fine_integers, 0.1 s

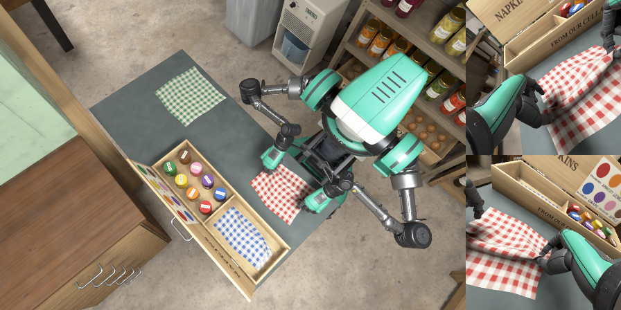R 470 -105 58, 0 15 -99, 100 1 0, 0, tips 16 39 124, 16 55 124, 7 44 67, -10 42 59, -21 41 53. L 461 78 44, -1 -14 -99, -100 5 0, 30, tips 15 -16 124, 15 -78 125, 6 -44 74, -10 -40 66, -22 -39 60. Base. Camera 915 39 1264, -29 -24 -93, -73 68 5
46964,-10529,5792,-21337,-21543,-1569,0,1562,3895,12364,1636,5466,12432,686,4423,6659,-1005,4184,5894,-2129,4078,5338,46124,7805,4392,20920,-22052,1435,2976,1513,-1589,12437,1489,-7778,12518,594,-4353,7440,-1013,-4032,6580,-2159,-3893,5969,0,0,0

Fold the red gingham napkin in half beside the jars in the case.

46962,-10538,5780,-21337,-21541,-1568,0,1504,4012,12301,1647,5238,12352,684,4423,6671,-979,4214,5875,-2086,4079,5277,45934,7469,3739,20869,-21977,1446,2944,1454,-1552,12431,1468,-7786,12534,569,-4375,7459,-1018,-4041,6584,-2131,-3889,5977,-1,4,3
